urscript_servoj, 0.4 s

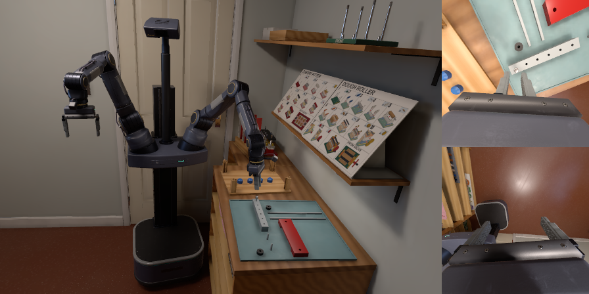R joints -11 1 -29 93 -19 80 -16, 364 -400 349, 0 0 -100, 0 -100 0, 110. L joints 12 41 -5 83 -30 45 53, 551 374 116, 11 13 -99, 76 -65 0, 25. Torso joints 576. Base. Camera 1605 -180 772, -88 29 -37, 29 95 7
servoj([-0.1895, 0.0145, -0.5014, 1.6221, -0.3298, 1.4041, -0.2728]) # right
rq_move(0) # right
servoj([0.2065, 0.7220, -0.0882, 1.4516, -0.5276, 0.7903, 0.9227]) # left
rq_move(198) # left
set_torso([0.576])
set_base([0.000, 0.000, 0.0000])

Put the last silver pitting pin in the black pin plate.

servoj([0.2100, 0.7856, -0.1021, 1.4298, -0.5322, 0.7409, 0.9396]) # left
set_base([0.000, 0.000, -0.0001])
